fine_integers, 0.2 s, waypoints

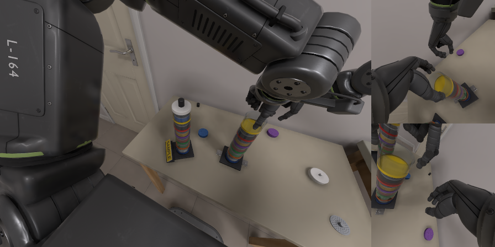R 511 -106 204, 0 0 -100, 50 87 0, 14, tips 13 26 105, 20 52 106, 5 53 105, -9 34 55, -18 33 50. L 419 -37 250, 0 0 -100, -100 0 0, 60, tips 13 -5 105, 20 -77 106, 5 -78 105, -9 -34 55, -18 -33 50. Base. Camera 123 33 489, 59 29 -75, 44 -90 0
51147,-10612,20386,8097,30346,25,1386,1258,2625,10465,2046,5239,10554,521,5301,10537,-864,3401,5523,-1824,3261,4982,41928,-3690,24985,-22144,22241,9,5964,1279,-546,10498,1985,-7709,10578,535,-7832,10507,-854,-3408,5474,-1785,-3274,4966,0,0,0

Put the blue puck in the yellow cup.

53377,-11964,20986,8115,30411,2,1432,1266,2602,10469,2045,5218,10567,519,5330,10568,-868,3408,5528,-1777,3310,4947,45060,-3257,27985,-20641,23641,27,6131,1279,-246,10398,2000,-7716,10527,537,-7680,10509,-860,-3356,5533,-1749,-3255,5012,26,36,7
